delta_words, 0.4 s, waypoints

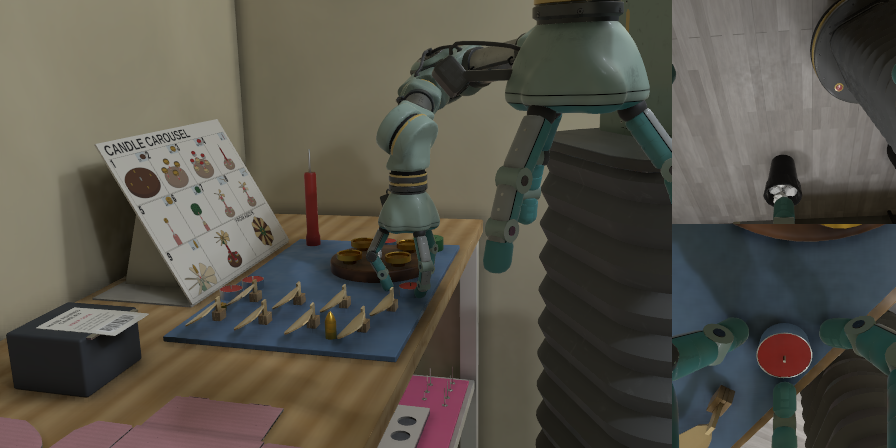R 104 360 1112, 0 100 0, 98 0 -20, 54, tips 0 -35 147, 30 18 146, -30 18 146. L 168 134 522, 0 100 0, -15 0 99, 142, tips 0 82 147, 71 -41 147, -71 -41 147. Base. Camera 389, -1 23 97, 100 4 0

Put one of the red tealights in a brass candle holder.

R down 1 tipaway 0 close 8t500505500i496497500m503498500 L left 1 tipaway 0 B500500501
